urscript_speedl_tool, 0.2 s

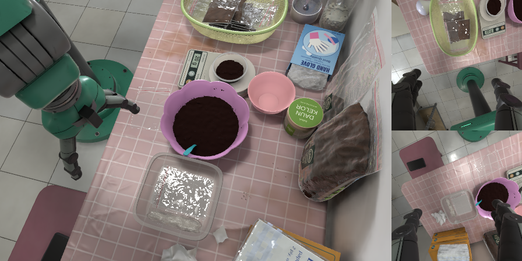R -199 449 193, 0 100 0, 54 0 84, 126, tips 0 -75 146, 12 74 147, -12 74 147. L -91 383 800, 0 100 0, -54 0 -84, 126, tips 0 75 145, 12 -74 147, -12 -74 147. Camera 747, -8 91 40, 100 8 0

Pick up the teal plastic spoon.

speedl(in_tool([0.003, 0.021, 0.035, 0.08, -0.11, 0.22]), a=5) # right
rq_move(26) # right
set_thumb([0.000, 0.060, 0.000]) # right
set_index([0.000, -0.055, 0.000]) # right
set_middle([0.000, -0.055, 0.000]) # right
speedl(in_tool([0.000, 0.000, 0.000, 0.00, 0.00, 0.00]), a=5) # left
rq_move(0) # left
set_thumb([0.000, 0.000, 0.000]) # left
set_index([0.000, 0.000, 0.000]) # left
set_middle([0.000, 0.000, 0.000]) # left
